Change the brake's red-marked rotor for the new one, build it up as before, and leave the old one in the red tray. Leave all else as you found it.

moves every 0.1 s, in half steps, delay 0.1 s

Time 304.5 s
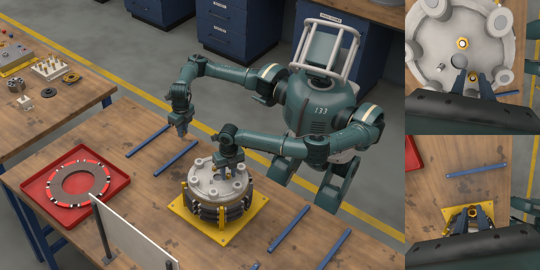C543 R468817599500600500545500589018e484783669 L512830552500600500584500555029e582769523

R492500498500388500500 L500500500500432500500
R492498500500388500500 L500500500500476500500
R492498500500388500500
R492498498500394500500e500494498
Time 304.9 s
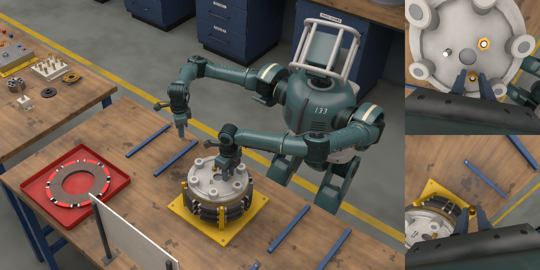C543 R467817598500600500463500593018e484784669 L512830552500600500563500578029e582768524

R494500498500414500500
R496498500500438500500 L500500500500500500471
R498500500500466500500
R500500500
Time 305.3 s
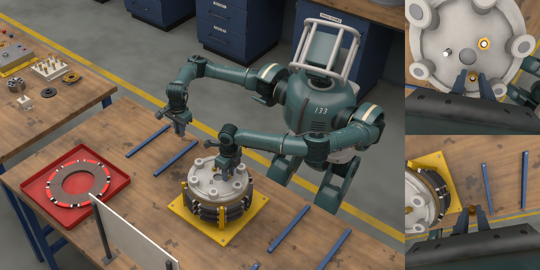C543 R466817598500600500424500565018e484783668 L512830552500600500563500577020e581768524

hold
hold
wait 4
R500502500
hold
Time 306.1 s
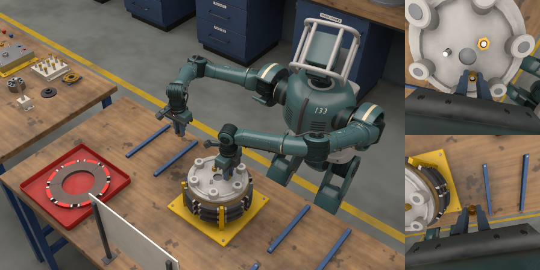C543 R466817598500600500423500564018e484783669 L512830552500600500563500577018e581768524

hold
hold
L500500500500550500500
L500500500500600500500
L500500500500618498500
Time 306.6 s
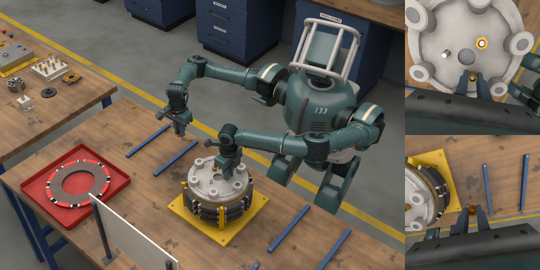C543 R466817598500600500423500564018e484783669 L512830552500600500581500559018e582770523

L500500500500618498500
L500500500500618498500
L500500500500618498500
L500500500500618496500
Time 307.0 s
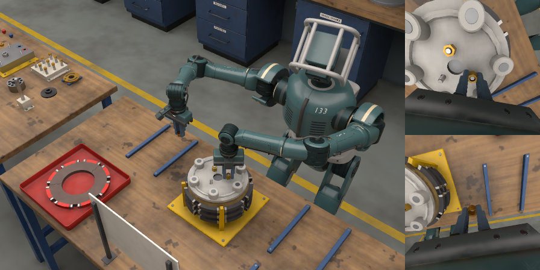C543 R466817598500600500423500564018e484783669 L512830552499600500596501473018e582772522

L500500500500618496500
L498500500500618498500
L498500500500618498500
L498500500500618496500
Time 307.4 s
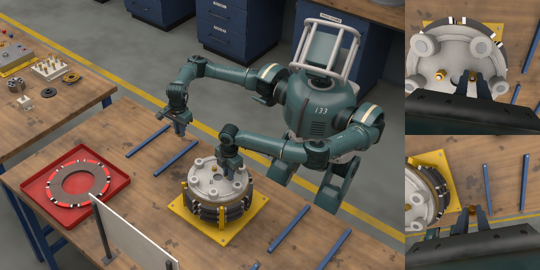C543 R466817598500600500423500564018e484783669 L512830552499600500539501408018e581775521

L498500500500618496500
L498500502500618498500
L498500502500618498500
L498500502500618498500
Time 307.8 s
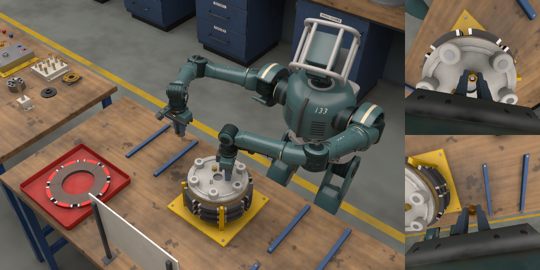C543 R466817598500600500423500564018e484783669 L512830551500600500453500412018e581777521

L498500502500618498500
L500500502500618498500
L500500502500620498500
L500500502500620498500
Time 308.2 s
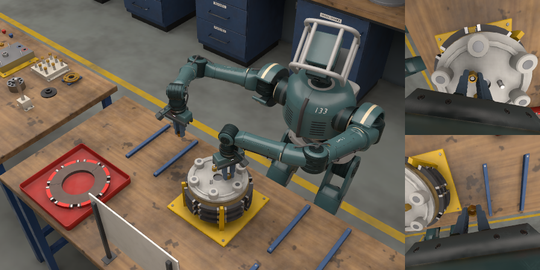C543 R466817598500600500423500564018e484783669 L512830551499600500402499481018e581779521

L500500502500618496500
L500500502500618496500
L500500502500618498500
L500500502500618498500
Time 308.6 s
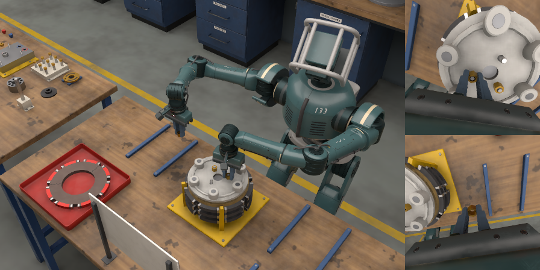C543 R466817598500600500423500564018e484783669 L512830551499600500424499565018e581780521

L500500502500610496511
L500500502498570496500
L500500502498524498500
hold
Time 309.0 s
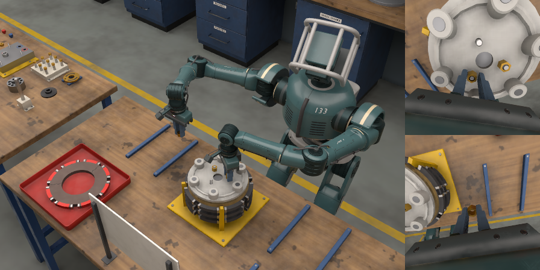C543 R466817598500600500423500564018e484783669 L512830552500600500478500598029e580780521

L502500498500492500500
L500500498500450500500
L500500500500406502500
L500500500500386502500
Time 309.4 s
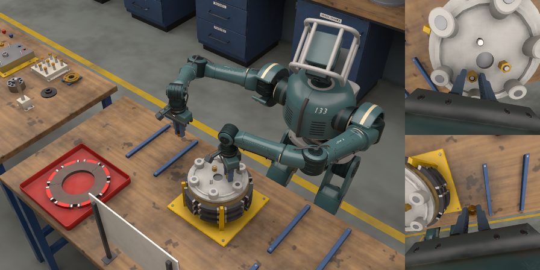C543 R466817598500600500423500564018e484783669 L512830552500600500454500589029e581780521

L500500500500382502500
L500500500500382502500
L500500500500382502500
L500500500500382502500
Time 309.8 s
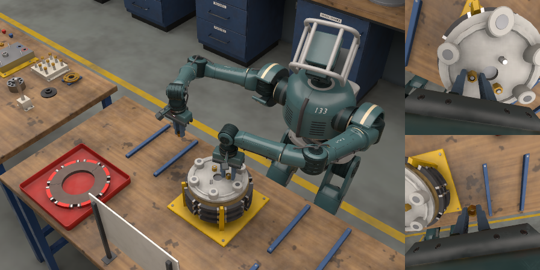C543 R466817598500600500423500564018e484783669 L512830552500600500405500531029e581779521

L500500500500382500500
L500500500500382500500
L500500500498382502500
L500500500498382502500
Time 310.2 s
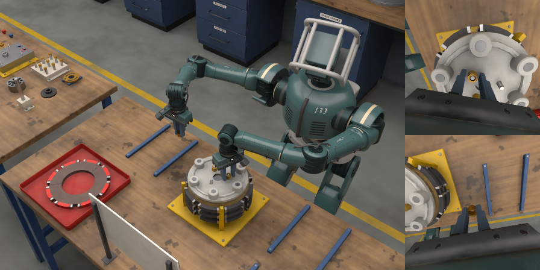C543 R466817598500600500423500564018e484783669 L512830552500600500416501445029e581778522

L500500500500382502500
L500500500500382502500
L500500500500382502500e502484502
L500500500500382502500
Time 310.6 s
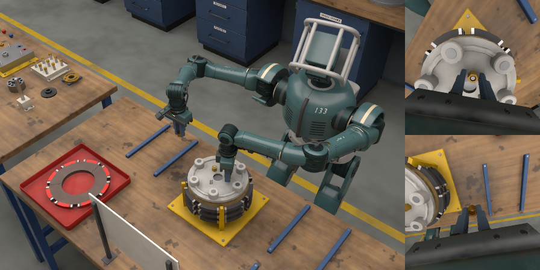C543 R466817598500600500423500564018e484783669 L512830552500600500502500400029e581776522

L500498500500382502500
L500498500500382502500
L500500500500382500500
L500500498498382500500
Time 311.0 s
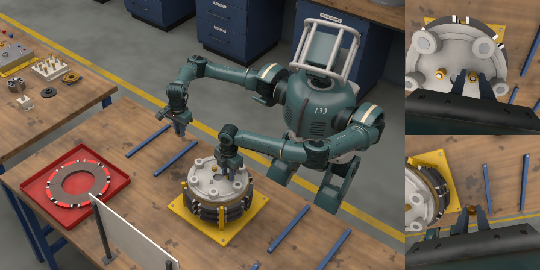C543 R466817598500600500423500564018e484783669 L512830552500600500572501430029e581774522

L500500500498382502500
L500500500500382502500
L500498500500382502500
L500500500500382502500
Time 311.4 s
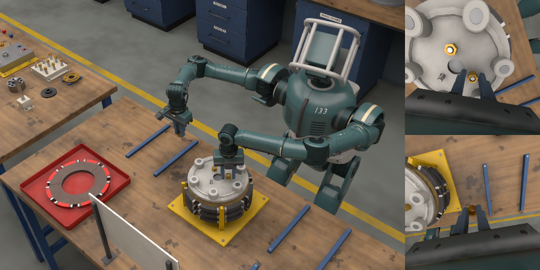C543 R466817598500600500423500564018e484783669 L512830552500600500597500524029e581770523

L500500500500390502471
L500500500500432500500
L500500500500476500500
hold
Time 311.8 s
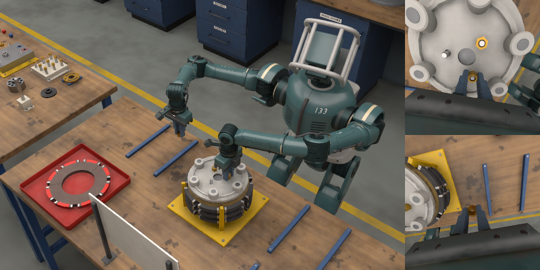C543 R466817598500600500423500564018e484783669 L512830552500600500565500576019e581769524

hold
hold
L500500500500550500500
L500500500500600498500
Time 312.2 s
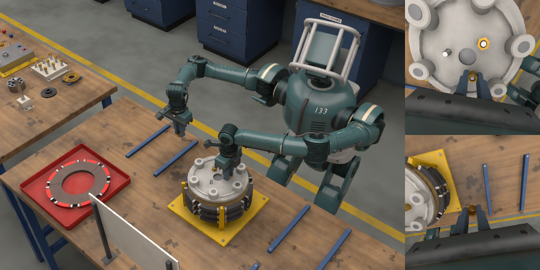C543 R466817598500600500423500564018e484783669 L512830552500600500574500567018e582769523

L500500500500616498500
L500500500500618498500
L500502500500618498500
L500502500500618498500
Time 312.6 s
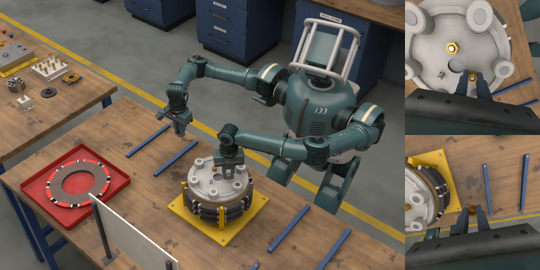C543 R466817598500600500423500564018e484783669 L512830552499600500599501484018e581772522

L500502500500618496500
L500502500500618496500
L498502500500618496500
L498502500500618496500
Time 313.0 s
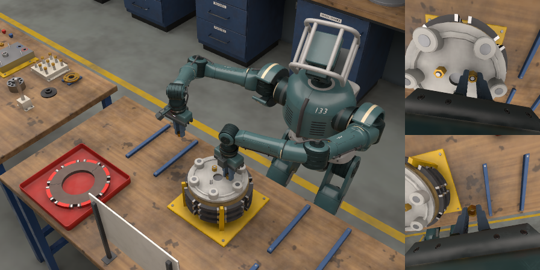C543 R466817598500600500423500564018e484783669 L512830552499600500549500413018e581775522

L498502500500618498500
R498500500 L498502500500618498500
L498502500500618498500
L498502502500618496500
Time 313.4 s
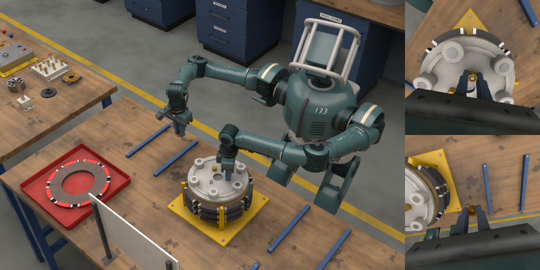C543 R466817598500600500424500564018e484783669 L512830551499600501463500407018e581777521

L498502502498618498500
L498502502500618498500
L498502502500618498500
L498502502500618498500
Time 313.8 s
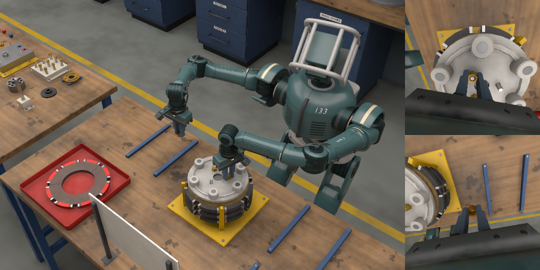C543 R466817598500600500423500564018e484783669 L512830551500600500404500470018e581779521

L500502502500618498500
L500500502500618498500
L500502502500620498500
L500502502500620496500
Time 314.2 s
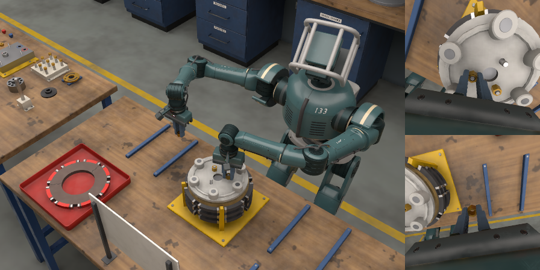C543 R466817598500600500423500564018e484783669 L512830551499600500411499546018e581779521

L500500502500618496500
L500500502500610496511
L500500502500568498500
L500500502500524498500
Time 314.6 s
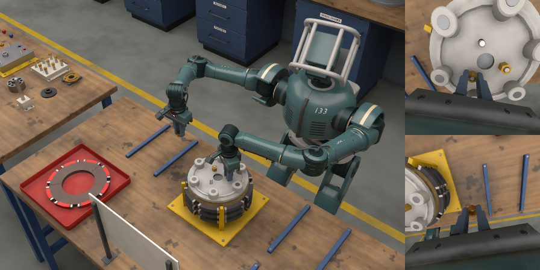C543 R466817598500600500423500564018e484783669 L512830552499600501477499597028e581781521

hold
L502500500498492498500
L500500500498450500500
L500500500500406502500
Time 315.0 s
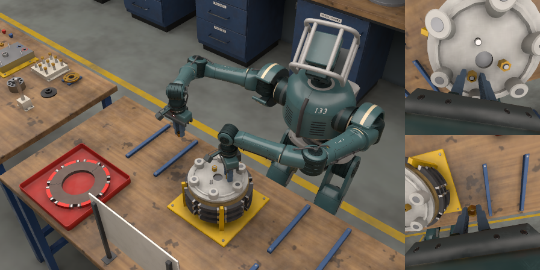C543 R466817598500600500423500564018e484783669 L512830552500600500463500593029e580780521

L500500498500386502500
L500500498500382502500
L500500500500382502500
L500500500500382502500
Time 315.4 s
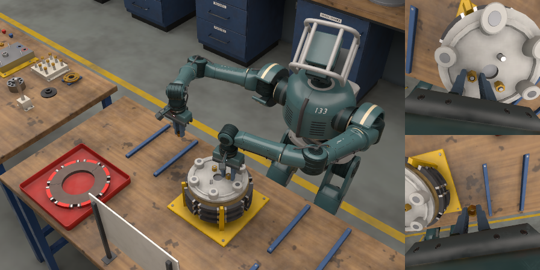C543 R466817598500600500423500564018e484783669 L512830552500600500405500531029e581780521

L500500500500382500500
L500500500500382500500
L500500500498382502500
L500500500498382502500
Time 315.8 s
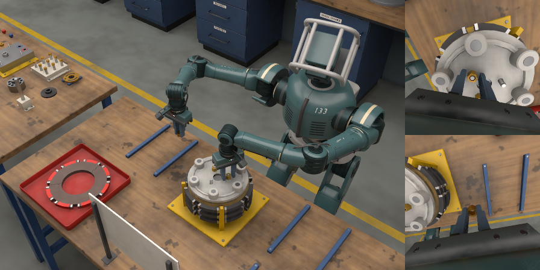C543 R466817598500600500423500564018e484783669 L512830552500600500411500455029e581779521

L500500500500382502500
L500500500500382502500
L500500500500382502500
L500500500500382502500
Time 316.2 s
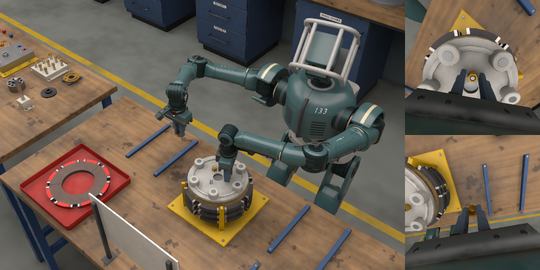C543 R466817598500600500423500564018e484783669 L512830552500600500491500400029e581777522

L500500500500382502500e498484504
L500498500498382500500
L500498500500382500500
L500500500500382502500
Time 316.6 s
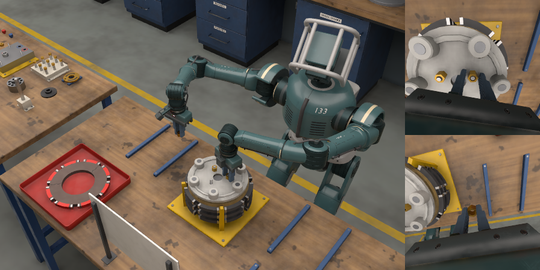C543 R466817598500600500423500564018e484783669 L512830552500600500564500423029e581774522

L500500498498382502500
L500500500498382502500
L500500502500382502500
L500500500500382502500
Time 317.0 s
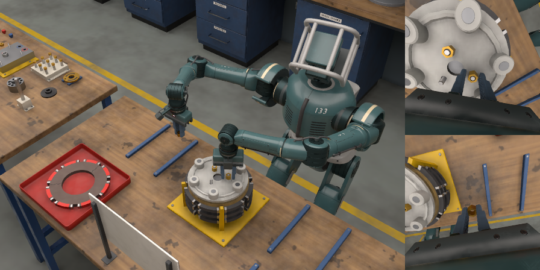C543 R466817598500600500423500564018e484783669 L512830552500600500599500513029e581772523

L500498500500382502500
L500500500500390502471
L500500500500432500500
L500500500500476500500
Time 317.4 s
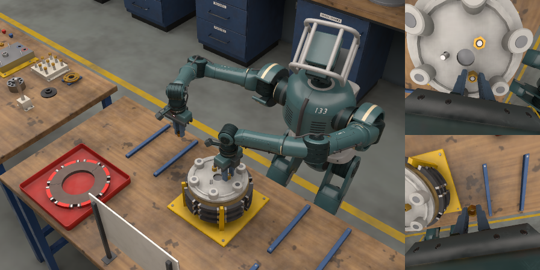C543 R466817598500600500423500564018e484783669 L512830552500600500567500574021e581770523

hold
hold
hold
L500500500500550500500
L500500500500600498500
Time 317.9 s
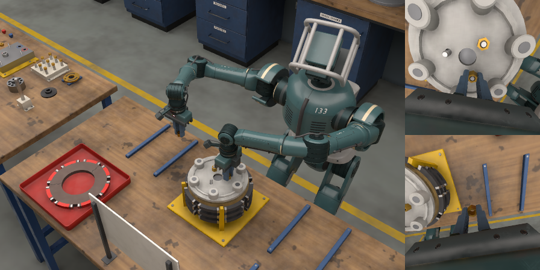C543 R466817598500600500423500564018e484783669 L512830552500600500563500577018e581769524

L500500500500616498500
L500500500500618498500
L500500500500618498500
L500500500500618498500
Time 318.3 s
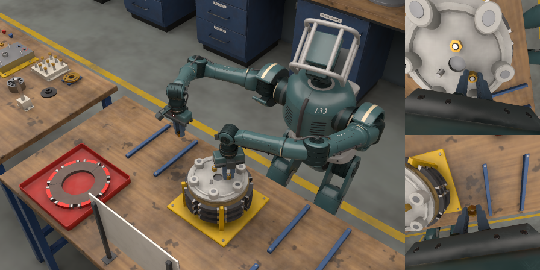C543 R466817598500600500423500564018e484783669 L512830552500600500600501507018e581772522

L500500500500618496500
L498500500500618496500
L498500500500618496500
L498500500500618498500
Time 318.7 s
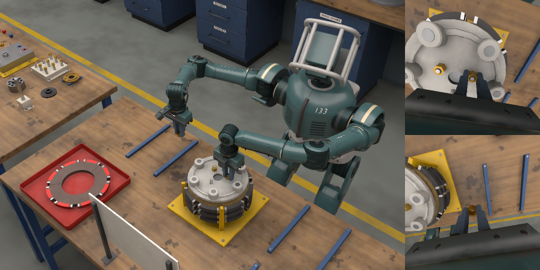C543 R466817598500600500423500564018e484783669 L512830552500600500559500419018e581775522

L498500500500618498500
L498500500500618498500
L498500500500618498500
L498500502500618496500
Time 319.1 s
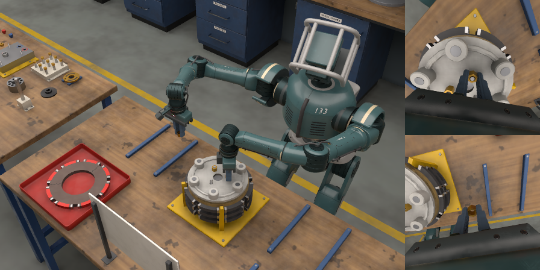C543 R466817598500600500423500564018e484783669 L512830551499600500474500403018e581777521

L498500502500618496500
L498500502500618498500
L498500502500620498500
L498500502500620498500
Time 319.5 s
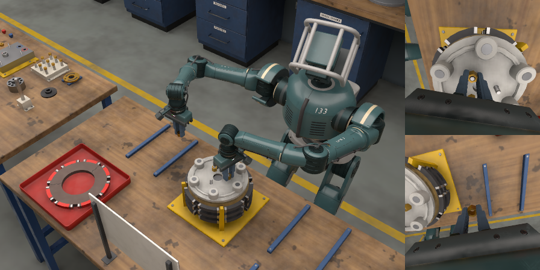C543 R466817598500600500423500564018e484783669 L512830551500600500408500460018e581779521

L500500504500618498500
L500500504500618498500
L500500504500618496500
L500500504500618496500
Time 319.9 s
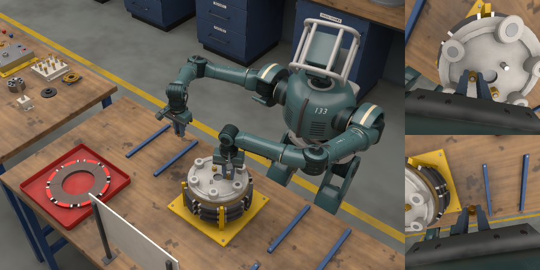C543 R466817598500600500423500564018e484783669 L512830551499600500411499546018e581780521

L500500504500620496500
L500500502500612496511
L502500502500568496500
L502500502500524498500
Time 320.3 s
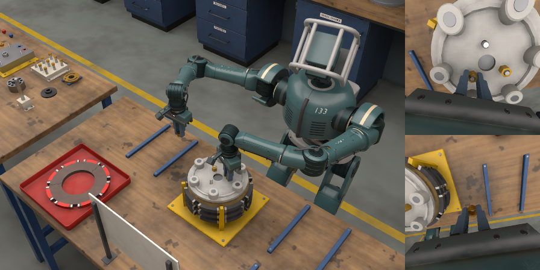C543 R466817598500600500423500564018e484783669 L512830551499600500474500597026e581781521

hold
L500500500500492500500
L500500500500450500500
L500500500500408500500
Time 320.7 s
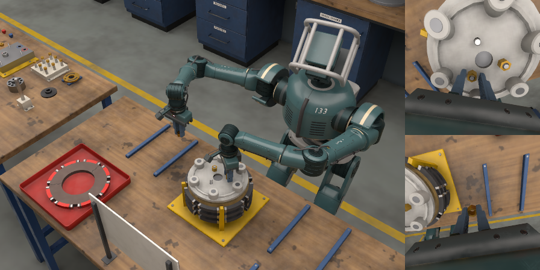C543 R466817598500600500423500564018e484783669 L512830552500600500472500596029e581781521

L500500500498390500500
L500500500498386500500
L500500500500386502500
L500500500500386502500
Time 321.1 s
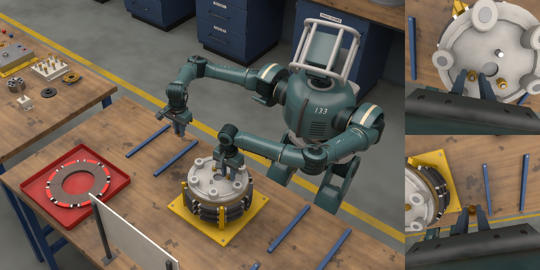C543 R466817598500600500423500564018e484783669 L512830552500600500410500544029e580780521

L500500498500386502500
L500500500500386502500
L500500500498386502500
L500500500498386502500
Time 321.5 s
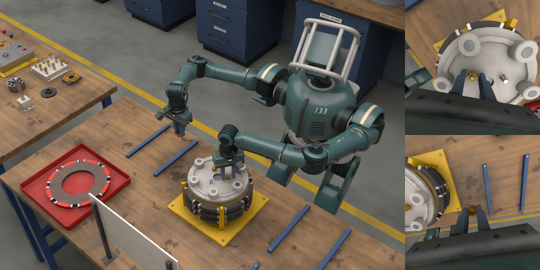C543 R466817598500600500423500564018e484783669 L512830552500600500408500460029e581779521

L500500500500386502500
L500500500500386502500
L500498500500386502500
L500498500500386502500
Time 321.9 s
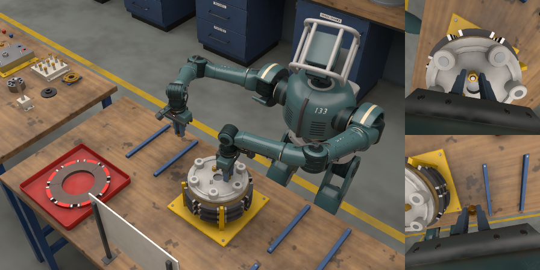C543 R466817598500600500423500564018e484783669 L512830552500600500471500404029e581777521

L500500500500386502500
L500502500500386502500e498484504
L500500500500386500500
L500498500500386500500
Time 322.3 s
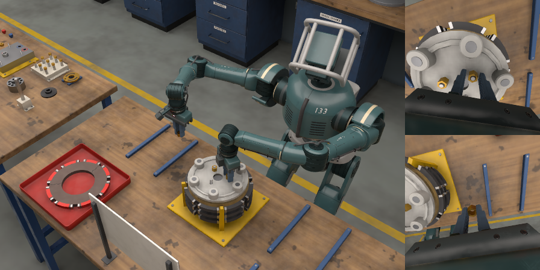C543 R466817598500600500423500564018e484783669 L512830552500600500554500416029e581774522

L500500500500386502500
L500500498498394502471
L500500500500434500500
L500500502500478500500
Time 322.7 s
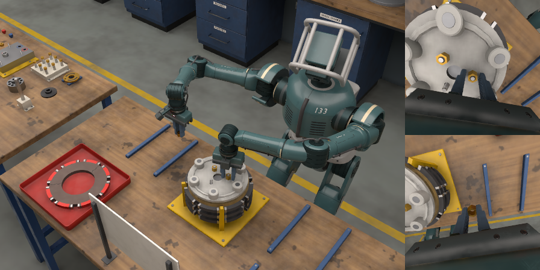C543 R466817598500600500423500564018e484783669 L512830551500600500598500479022e581773522

hold
L500500500500500500500
hold
hold
L500500500500546500500
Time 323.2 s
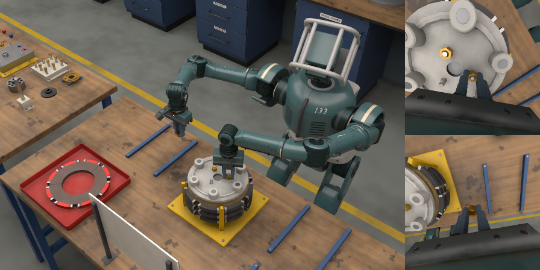C543 R466817598500600500423500564018e484783669 L512830552500600500599500484018e581773522

L500500500500592498500
L500500500500608498500
L500500500500608498500
L500500500500608498500
